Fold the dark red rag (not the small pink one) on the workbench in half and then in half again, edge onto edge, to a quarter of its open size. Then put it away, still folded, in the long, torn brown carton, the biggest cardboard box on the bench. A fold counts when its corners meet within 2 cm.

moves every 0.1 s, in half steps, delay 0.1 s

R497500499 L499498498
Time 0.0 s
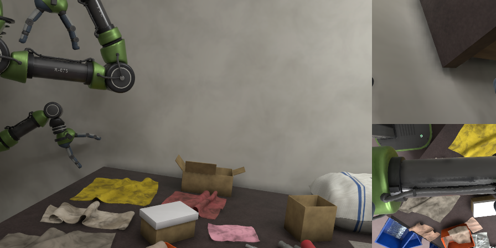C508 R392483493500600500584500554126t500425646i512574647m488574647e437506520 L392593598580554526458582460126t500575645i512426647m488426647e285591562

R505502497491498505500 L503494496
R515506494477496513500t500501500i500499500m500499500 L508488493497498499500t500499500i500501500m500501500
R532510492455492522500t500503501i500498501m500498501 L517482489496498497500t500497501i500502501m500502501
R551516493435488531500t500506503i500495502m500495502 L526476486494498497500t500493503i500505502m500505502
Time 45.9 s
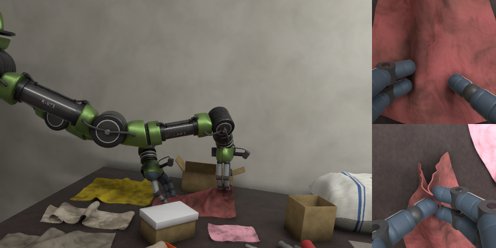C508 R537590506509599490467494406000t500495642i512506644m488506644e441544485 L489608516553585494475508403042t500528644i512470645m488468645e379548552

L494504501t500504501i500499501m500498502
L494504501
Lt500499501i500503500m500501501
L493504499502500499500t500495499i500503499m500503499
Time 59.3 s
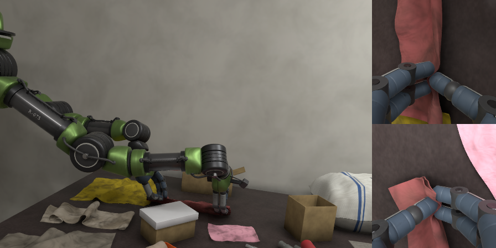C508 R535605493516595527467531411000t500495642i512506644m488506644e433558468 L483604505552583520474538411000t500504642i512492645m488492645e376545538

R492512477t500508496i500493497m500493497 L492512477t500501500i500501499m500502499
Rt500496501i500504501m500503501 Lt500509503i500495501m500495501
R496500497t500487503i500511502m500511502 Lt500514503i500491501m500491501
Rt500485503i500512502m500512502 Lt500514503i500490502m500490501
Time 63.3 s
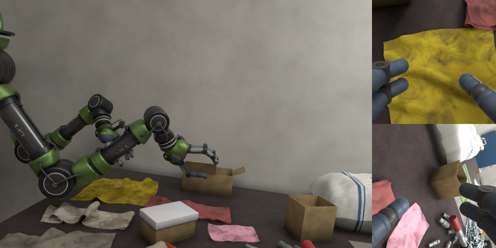C508 R520572499592537511538410477055t500464646i512535647m488535647e406585481 L442582543561579497476515404054t500536646i512465647m488465647e344587564

R480498502419394474500 L418502575
R482494501417394477500 L420502571504500500500
R482494501416392480500 L443502550
R482492501416392484500 L469500526502500499500
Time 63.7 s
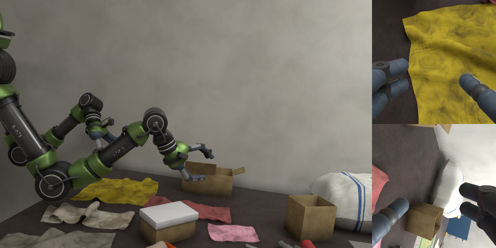C508 R517572500579538548519411541055t500464646i512535647m488535647e406585477 L429583555562579498475517405054t500536646i512465647m488465647e335592569

R483492502416394489500
R484492504414394493500
R483492507413394495500
R482490508413394500500
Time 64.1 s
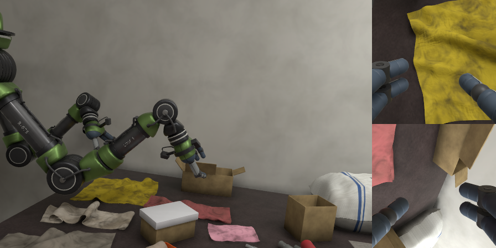C508 R514571501546563562476441577055t500464646i512535647m488535647e415579476 L427583557562579498475517405054t500536646i512465647m488465647e332593570

R482490510412396505500
R482492512411396508500
R482492512410398511500
R480494513410398515500
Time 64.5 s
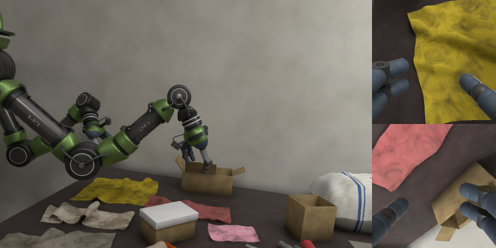C508 R511571502510592539431478569055t500464646i512535647m488535647e424569482 L427583557562579498476517405054t500536646i512465647m488465647e332593570

R480494513410400520500
R480496513414406522500
R485496510439432518500
R491496505466464509500
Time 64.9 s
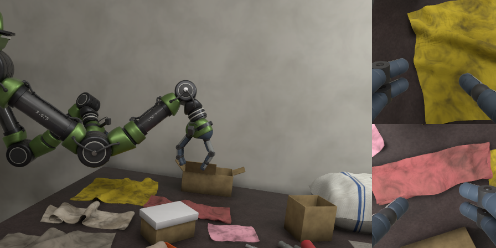C508 R508571503489599488404492527055t500464646i512535647m488535647e428563493 L427583557562579498476517405054t500536646i512465647m488465647e332593570

hold
hold
hold
hold
